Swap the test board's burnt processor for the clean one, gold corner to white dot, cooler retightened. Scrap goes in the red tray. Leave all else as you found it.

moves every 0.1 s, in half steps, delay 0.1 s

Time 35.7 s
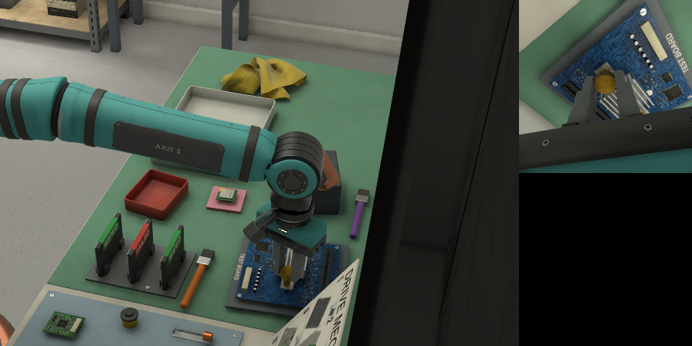C536 R519747513500600500409500542023

R498496501500366500500
R497496499500366500500
R497496499500366500500
R497496499500368500500
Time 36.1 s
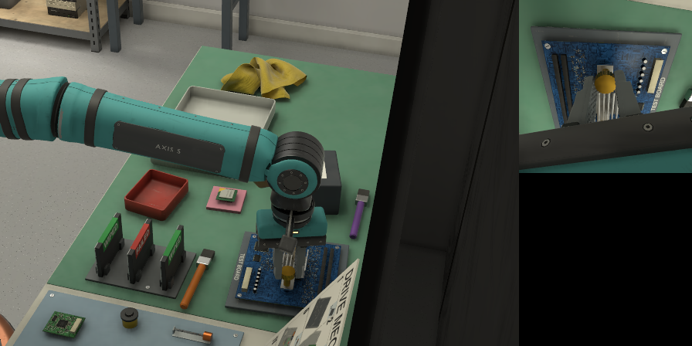C536 R519747513500600500404500472023

R497496499500368500500
R497496499500368500500
R497496499500374500500
R497496499500406500500
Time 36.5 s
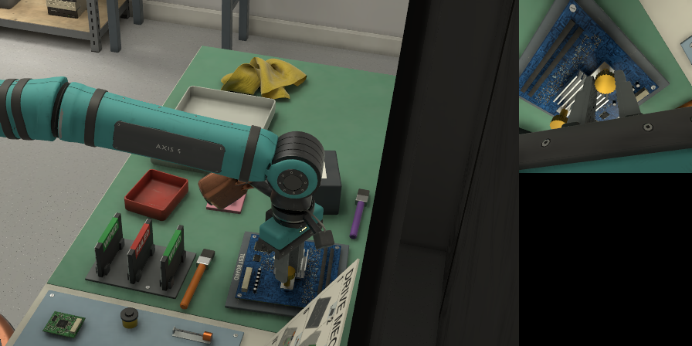C536 R519747513500600500446500416023

R497496499500444500500
hold
hold
hold
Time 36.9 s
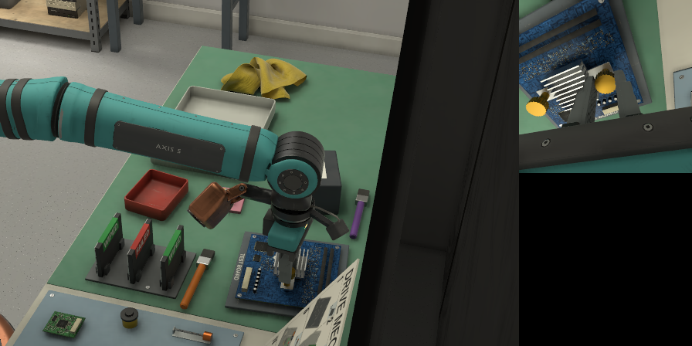C536 R519747513500600500467500406023

hold
R497498499500500500510
hold
hold
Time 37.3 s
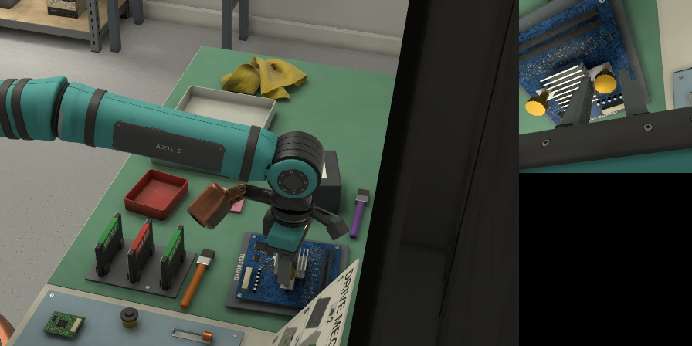C536 R519747513500600500468500405033

hold
R498496501500508500500
R498496501500540500500
R498496501500578500500
R497498499500610500500
R497498499500626500500
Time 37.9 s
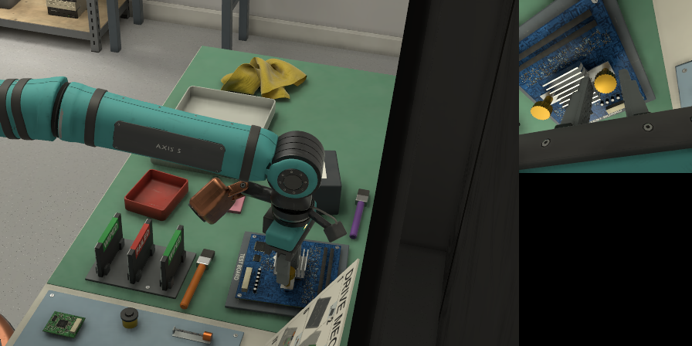C536 R519747513500600500447500415033

R497498499500632500500
R497498499500632500500
R499498498502632499500
R499496498501632497500
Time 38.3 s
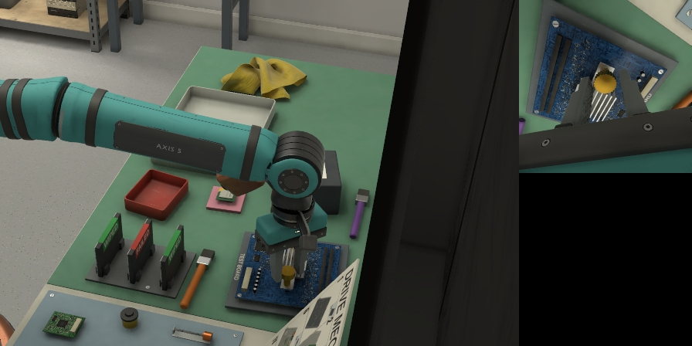C536 R519747513499600500405499470033

R497496499499634498500
R497496499499634498500
R498498501500634500500
R498498501502626499500
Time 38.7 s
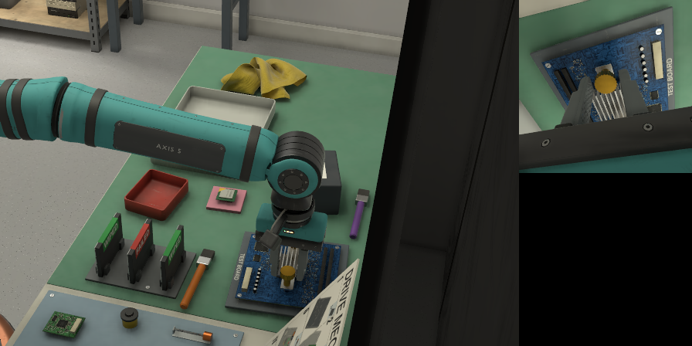C536 R519747513500600500408500540033

R497498499502592499500
R497496499499554498500
R497496499
R498496501499506498467
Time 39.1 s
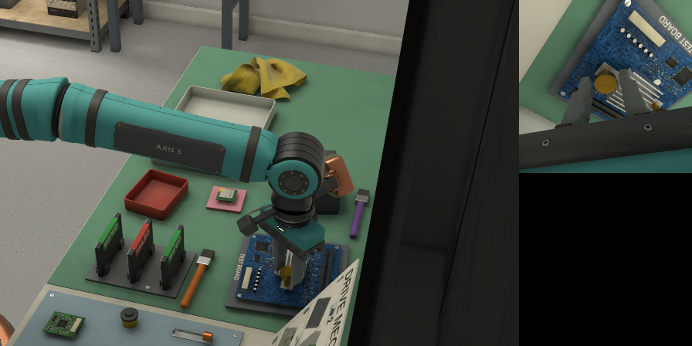C536 R519747513500600500438500578033

R498498501
hold
R497498499500500500500
R497498499500494500500
R497498499500460500500
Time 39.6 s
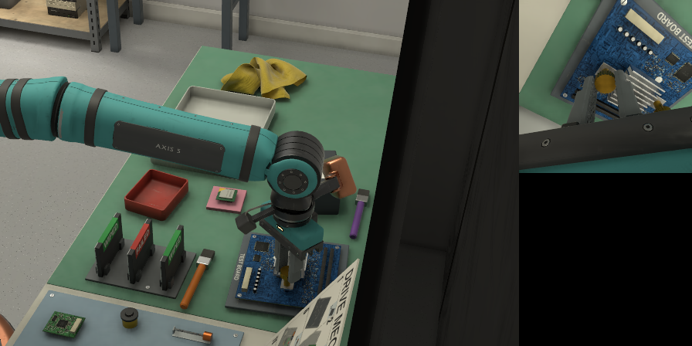C536 R519747513500600500439500579024

R497498499500422500500
R497498499500390500500
R497498499500374500500
R497498499500370500500
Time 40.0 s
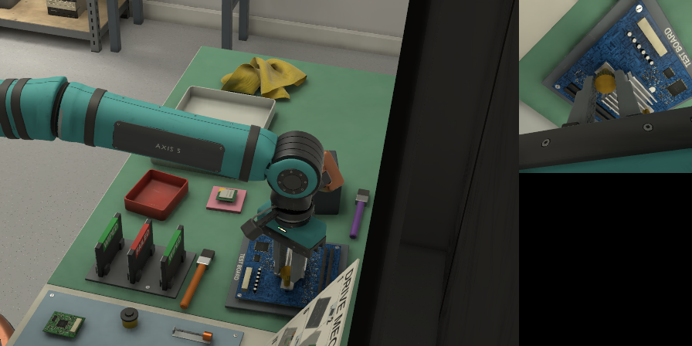C536 R519747513500600500413500549024

R497498499500368500500
R497498499500368500500
R497498499500366500500
R497498499500366500500
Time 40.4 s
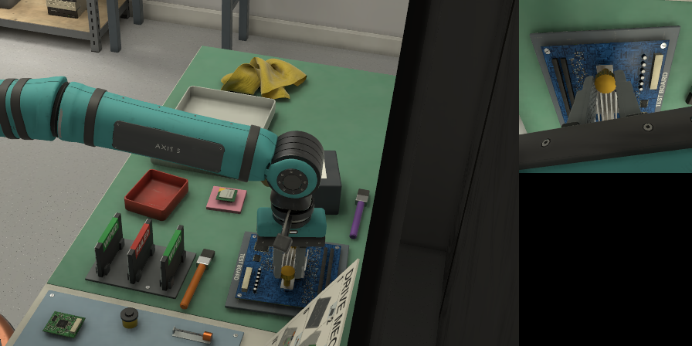C536 R519747513500600500401500489024

R497498499500366500500
R497498499500368500500
R497498499500374500500
R497498499500406500500
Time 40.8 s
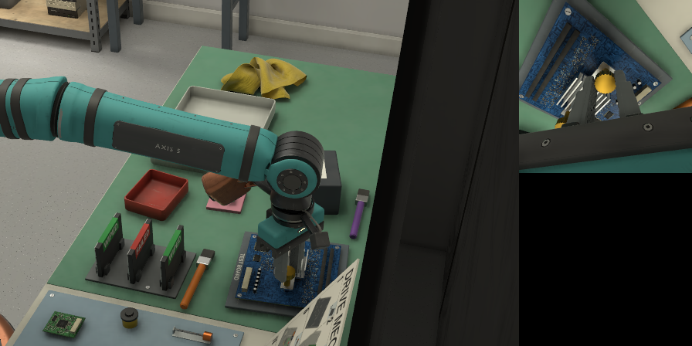C536 R519747513500600500432500426024

hold
hold
hold
hold
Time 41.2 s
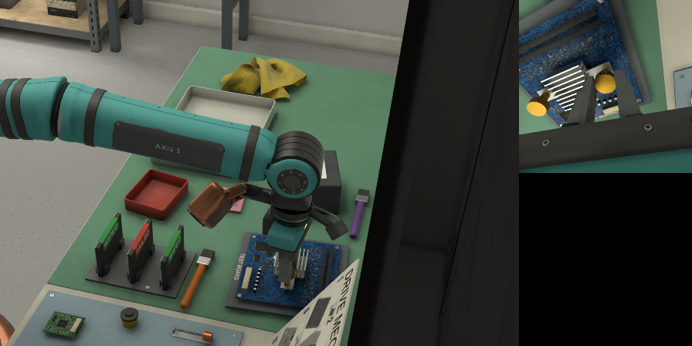C536 R519747513500600500467500406024

hold
R497498499500500500510
hold
hold
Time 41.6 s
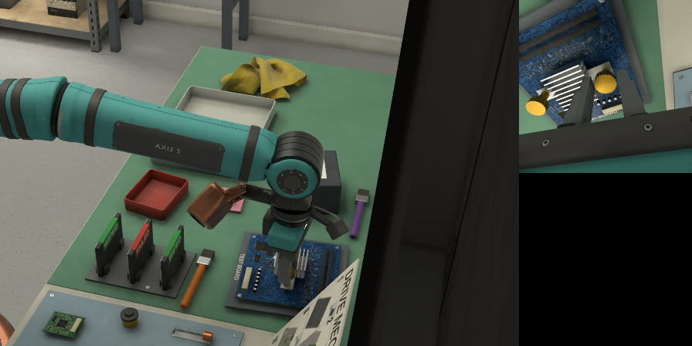C536 R519747513500600500467500406034

hold
R498496501500506500500
R498496501500540500500
R498496501500578500500
R497498499500610500500
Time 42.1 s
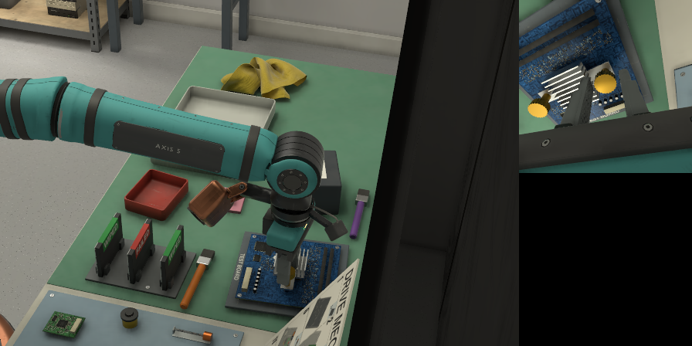C536 R519747513500600500453500412034

R499498498500626500500
R499498498500630500500
R499498498500632500500
R497496499502632499500
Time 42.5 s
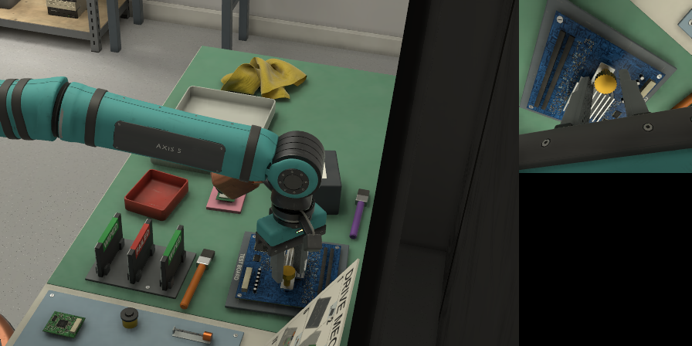C536 R519747513500600500408499461034

R497496499502634499500
R497496499501634497500
R497498499500634500500
R498498501500632500500
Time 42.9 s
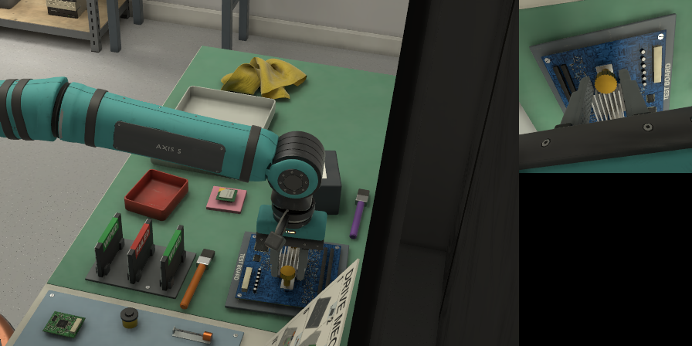C536 R519747513500600500405500532034

R498498501500626500500
R498498501499592498500
R497496499499554498500
hold
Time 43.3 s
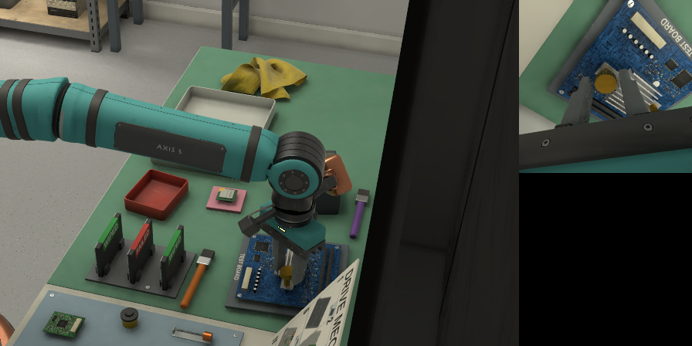C536 R519747513499600500434500575034

R497496499500506500467
R497498499500502500500
hold
hold
R497498499500494500500
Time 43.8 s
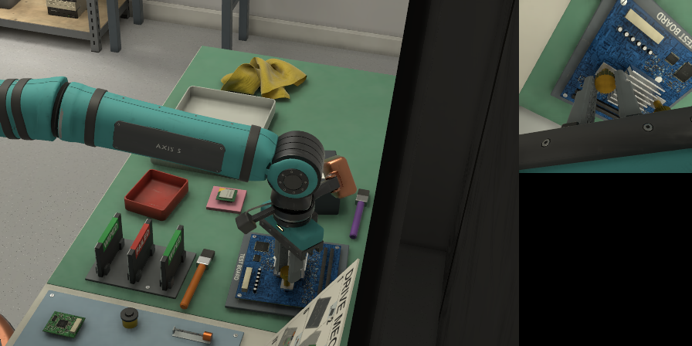C536 R519747513500600500439500579024

R497498499500460500500
R497498499500420500500
R497498499500388500500
R497498499500374500500
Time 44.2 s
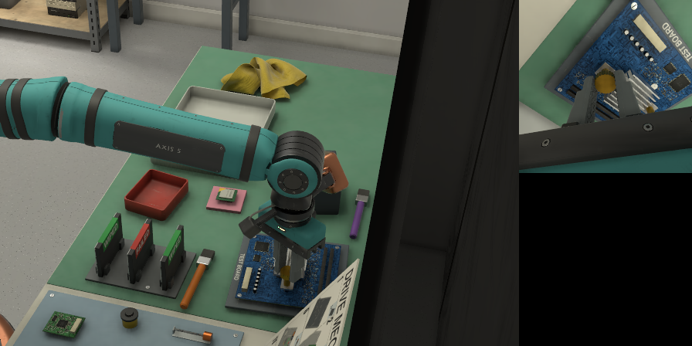C536 R519747513500600500417500556024

R498498501500370500500
R497498499500368500500
R497498499500368500500
R497498499500368500500
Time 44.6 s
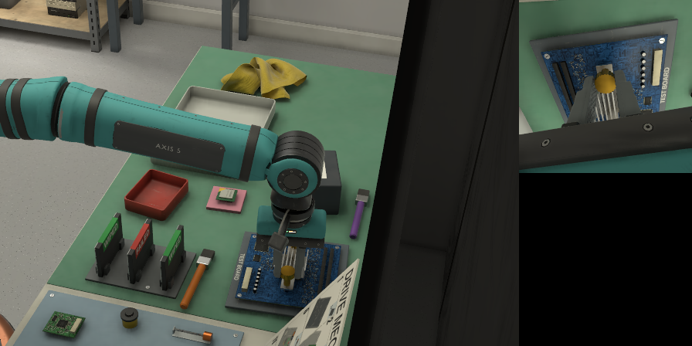C536 R519747513500600500400500498024

R497498499500368500500
R497498499500366500500
R497498499500366500500
R497498499500374500500
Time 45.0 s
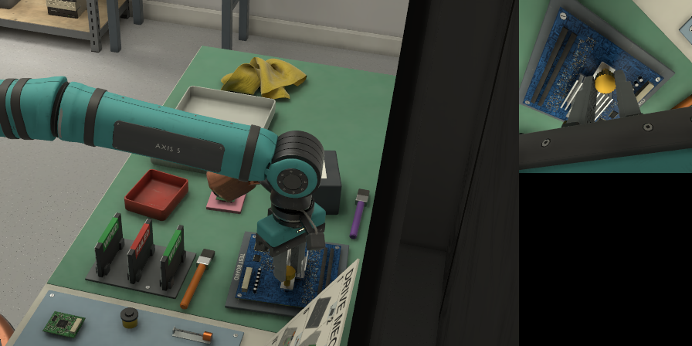C536 R519747513500600500426500433024

R497498499500406500500
hold
hold
hold
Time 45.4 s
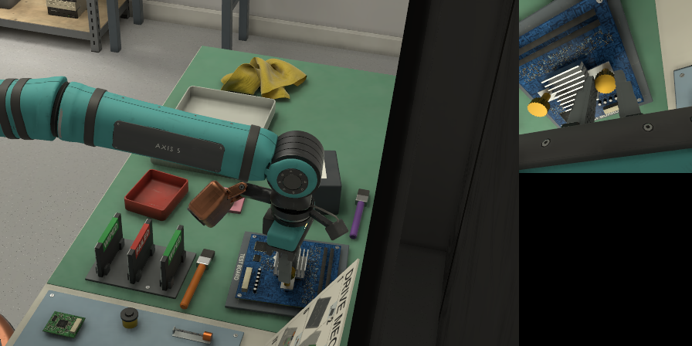C536 R519747513500600500467500406024

hold
hold
R497498499500500500510
hold
hold
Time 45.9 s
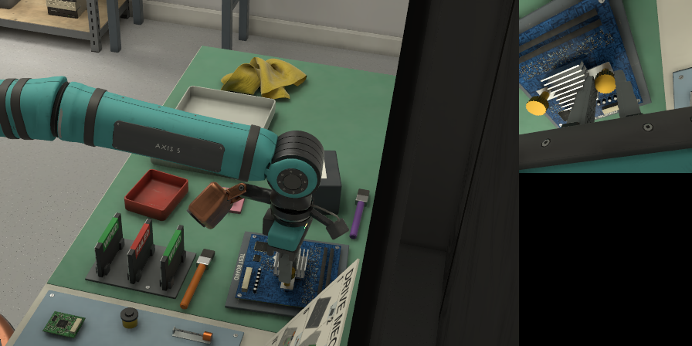C536 R519747513500600500467500406034

hold
R498496501500506500500
R498496501500540500500
R498498501500578500500
R497498499500610500500
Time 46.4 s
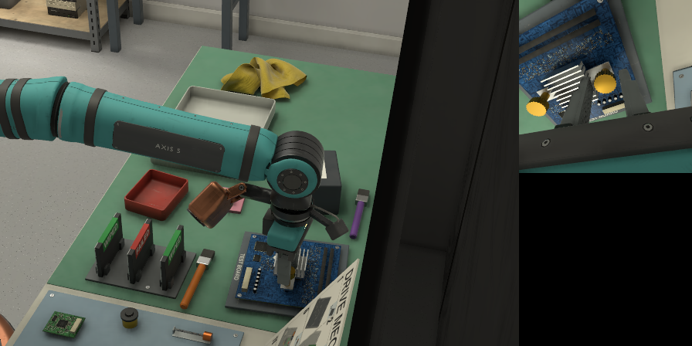C536 R519747513500600500463500407034

R497498499500626500500
R497498499500630500500
R497496499502632499500
R499496498502632499500
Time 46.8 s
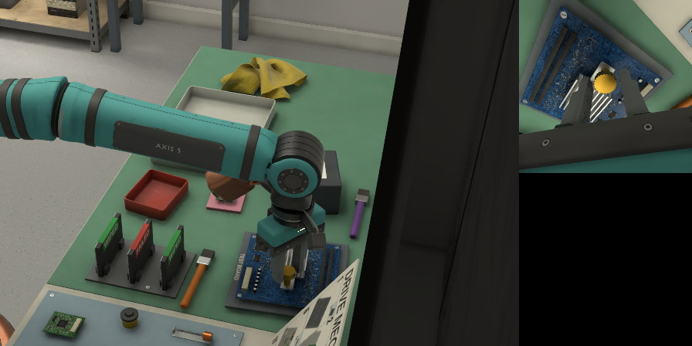C536 R519747513500600499416499445034

R499496498502634499500
R497498499500634500500
R498498501500634500500
R498498501499632498500
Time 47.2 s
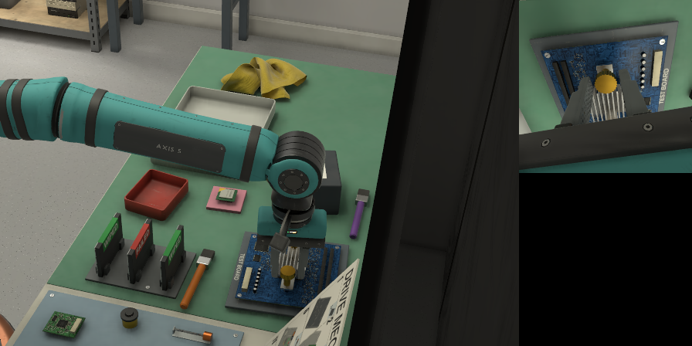C536 R519747513499600500401499514034

R498498501499626498500
R497498499499592498500
R497496499499554498500
hold
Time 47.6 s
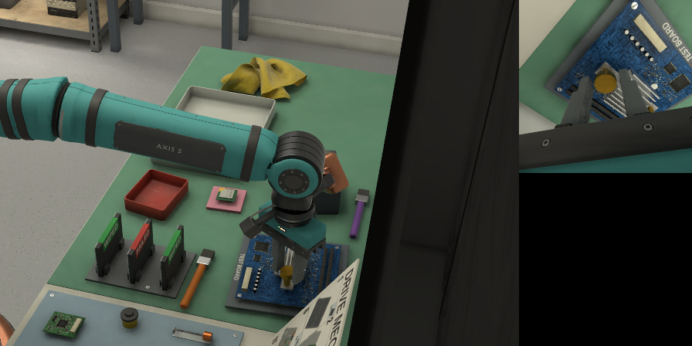C536 R519747513500600500434500575034

R497496499500506500467
hold
hold
hold
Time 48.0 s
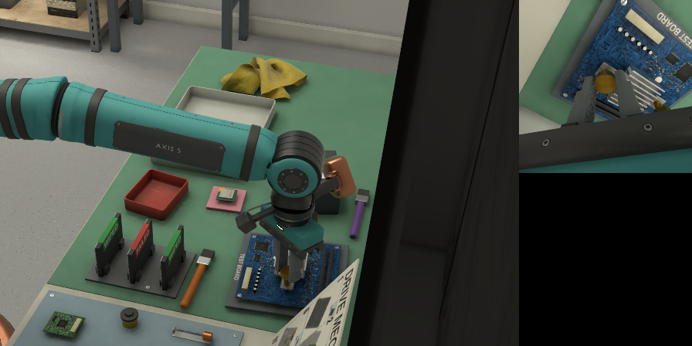C536 R519747513500600500439500579024

R497498499500494500500
R497498499500460500500
R497498499500422500500
R497498499500390500500
R498498501500374500500
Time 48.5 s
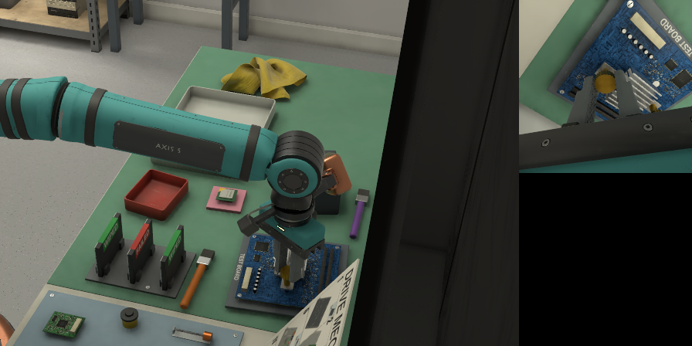C536 R519747513500600500427500568024

R498498501500370500500
R497498499500368500500
R497498499500368500500
R497498499500366500500
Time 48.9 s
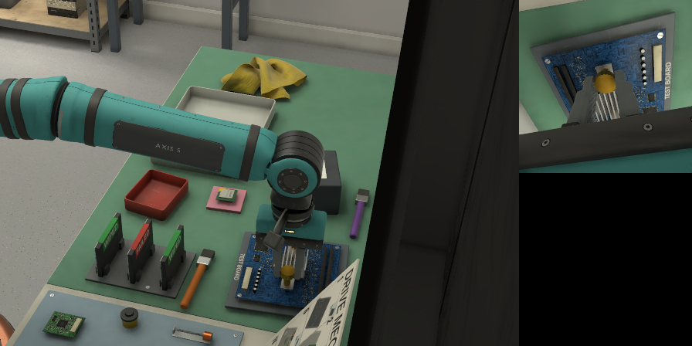C536 R519747513500600500400500498024

R497498499500366500500
R497498499500366500500
R497498499500368500500
R497498499500374500500
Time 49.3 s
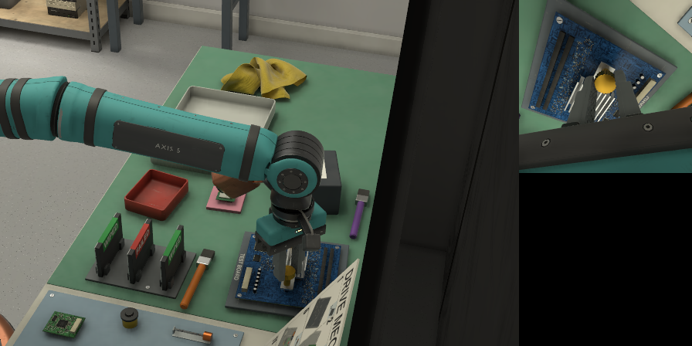C536 R519747513500600500426500433024

R497498499500408500500
R497498499500446500500
hold
hold
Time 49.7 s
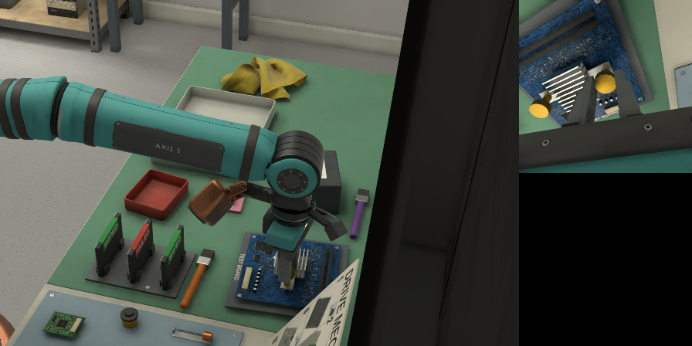C536 R519747513500600500464500407024

hold
hold
R497498499500500500510
hold
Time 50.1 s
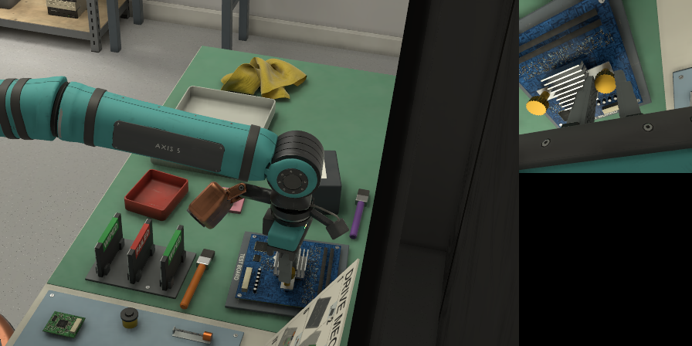C536 R519747513500600500467500406026

hold
hold
R498496501500506500500
R498496501500540500500
R498498501500578500500
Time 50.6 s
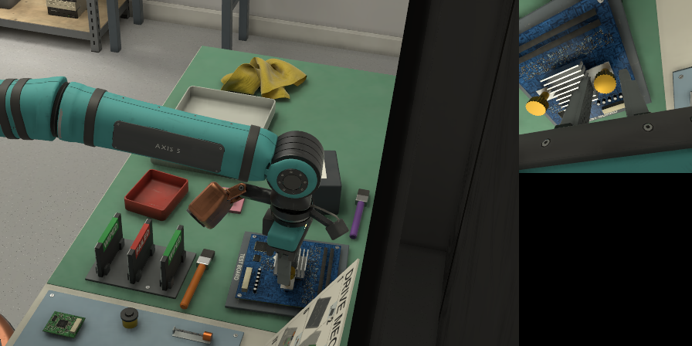C536 R519747513500600500463500407034

R497498499500610500500
R497498499500626500500
R497498499500630500500
R497496499502632499500
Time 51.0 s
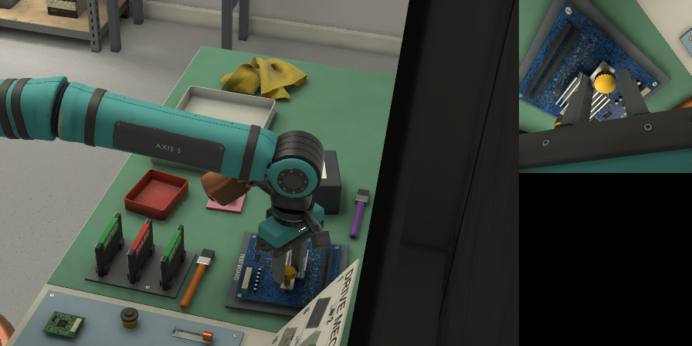C536 R519747513500600500416500446034

R499496498502632499500
R499496498502634499500
R497498499500634500500
R498498501500634500500
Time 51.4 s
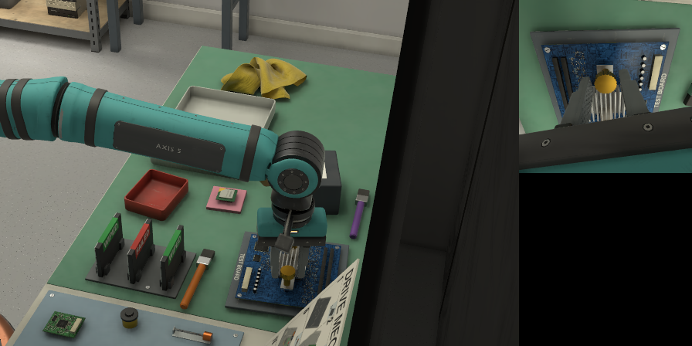C536 R519747513500600500401500514034

R498498501499632498500
R498498501499626498500
R497498499499592498500
R497496499500554500500
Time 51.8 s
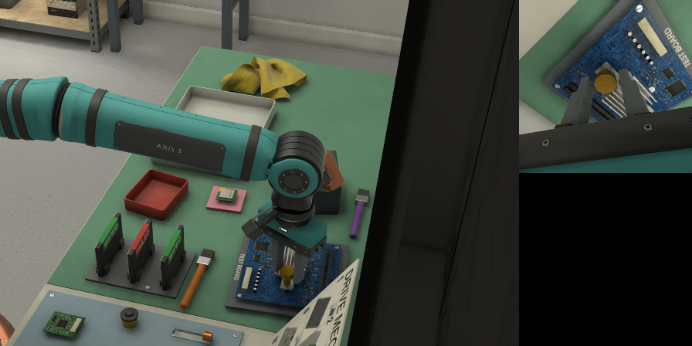C536 R519747513500600500427500568034

hold
R497496499500506500467
hold
hold
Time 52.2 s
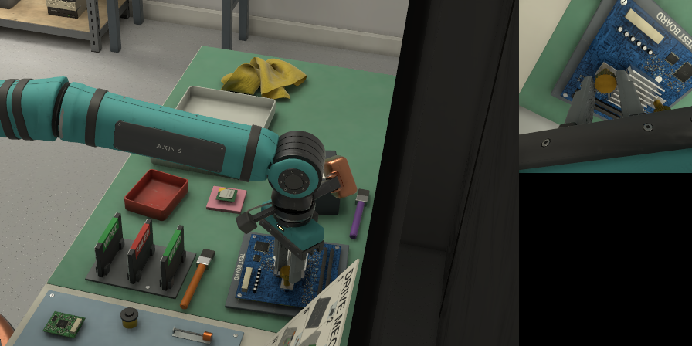C536 R519747513499600500439500579024

hold
R497498499499494498500
R497498499500460500500
R497498499500422500500
R499498498500390500500
